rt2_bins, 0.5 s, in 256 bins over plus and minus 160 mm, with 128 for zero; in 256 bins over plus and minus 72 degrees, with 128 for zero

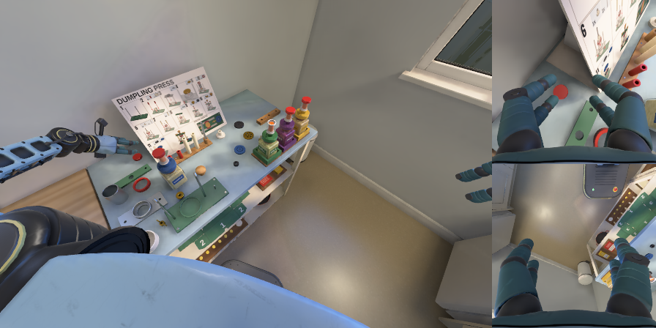R 343 -334 413, 0 0 -100, 0 100 0, 112, tips 19 -66 131, 19 66 131, -19 66 131, -19 -66 131. L 415 644 116, 66 1 -75, 3 -100 1, 50, tips 19 33 131, 19 -33 131, -19 -33 131, -19 33 131. Base. Head 18 54. Camera 121 24 633, 56 18 -81, 31 -95 0

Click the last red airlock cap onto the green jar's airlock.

0 128 128 128 128 128 128 0 128 128 128 128 128 128 128 128 128 128 128 128 128 131 106 128 125 126 139 128 128 128 128 127 128 128 127 128 128 129 128 128 128 128 128 128
